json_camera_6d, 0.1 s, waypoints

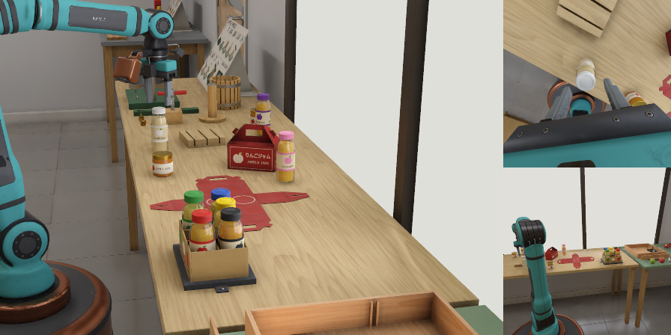R -277 -201 2213, 0 95 31, 84 17 -51, 60. Base. Camera 656, 0 -95 -31
{"arm": {"position": [-0.277, -0.201, 2.213], "rotation": [0.541, -0.261, 0.799, 0.841, 0.169, -0.514], "gripper": 0.060}, "base": [0.000, 0.000, 0.000]}

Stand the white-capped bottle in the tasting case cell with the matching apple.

{"arm": {"position": [-0.278, -0.171, 2.225], "rotation": [0.537, -0.264, 0.801, 0.844, 0.173, -0.508], "gripper": 0.060}, "base": [0.000, 0.000, 0.000]}
